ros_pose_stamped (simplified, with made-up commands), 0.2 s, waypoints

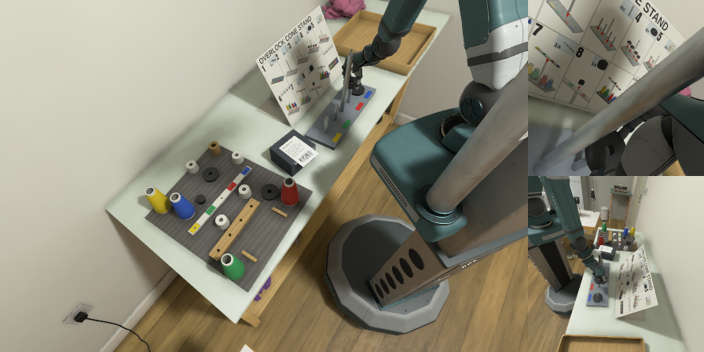R 524 14 922, 1 -1 -100, 100 1 1, 54, tips 15 10 124, 21 81 126, 4 79 126. Base. Camera -209 528 1636, 54 -9 -83, -33 -94 -11
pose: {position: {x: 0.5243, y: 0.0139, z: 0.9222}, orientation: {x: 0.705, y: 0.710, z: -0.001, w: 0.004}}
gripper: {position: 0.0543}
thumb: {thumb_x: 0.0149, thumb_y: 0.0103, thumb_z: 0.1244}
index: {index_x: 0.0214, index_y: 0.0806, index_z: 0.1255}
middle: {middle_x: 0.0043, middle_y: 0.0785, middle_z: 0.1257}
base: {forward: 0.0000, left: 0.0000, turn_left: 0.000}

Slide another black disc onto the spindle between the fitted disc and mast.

pose: {position: {x: 0.5245, y: 0.0138, z: 0.9131}, orientation: {x: 0.701, y: 0.713, z: 0.001, w: 0.011}}
gripper: {position: 0.0396}
thumb: {thumb_x: 0.0148, thumb_y: 0.0130, thumb_z: 0.1244}
index: {index_x: 0.0212, index_y: 0.0794, index_z: 0.1255}
middle: {middle_x: 0.0043, middle_y: 0.0769, middle_z: 0.1255}
